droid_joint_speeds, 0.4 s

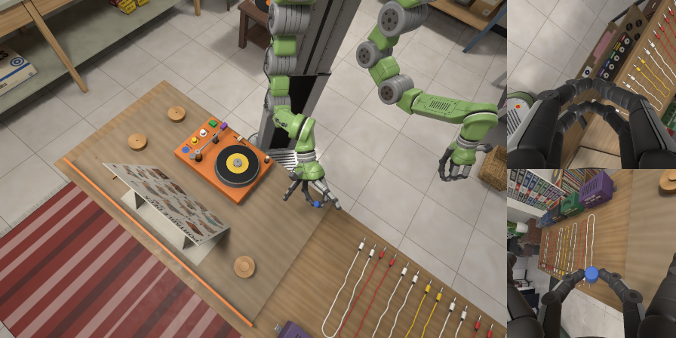R joints -1 7 11 118 158 99 -67, 626 -154 278, 79 15 -60, -42 -58 -70, 126, tips 18 -98 131, 18 104 128, -18 17 149, -18 -17 150. L joints 20 -6 71 62 135 128 -76, 571 378 273, 40 14 -91, 91 -20 36, 0, tips 19 7 146, 18 -6 146, -18 -6 146, -18 7 146. Torso joints 827. Base. Camera 866 -467 1114, -41 14 -90, 13 99 10

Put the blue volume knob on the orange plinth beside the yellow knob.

[-0.31, -0.10, -0.05, -0.02, -0.14, -0.27, -0.34, 0.00, 0.000, 0.000, 0.000, 0.000, 0.000, 0.000, 0.000, 0.000, 0.000, 0.000, 0.000, 0.000, 0.00, 0.00, 0.00, 0.00, 0.00, 0.00, 0.00, 1.00, 0.000, 0.000, 0.000, 0.000, 0.000, 0.000, 0.000, 0.000, 0.000, 0.000, 0.000, 0.000, 0.000, 0.000, 0.000, 0.000]
